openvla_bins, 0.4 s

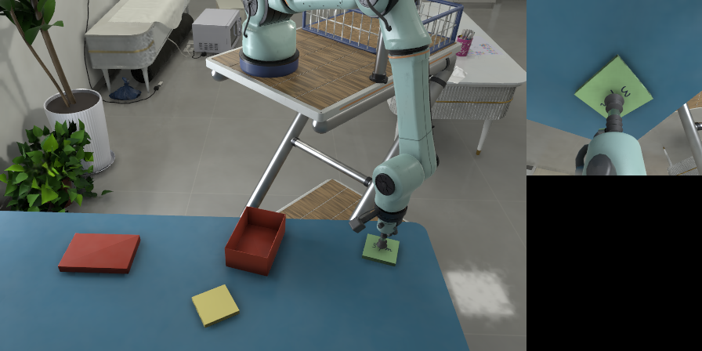R 277 162 1048, 0 80 60, -68 -44 59, 0. Camera 778, 0 -80 -60

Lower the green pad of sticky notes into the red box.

128 135 134 128 128 128 0
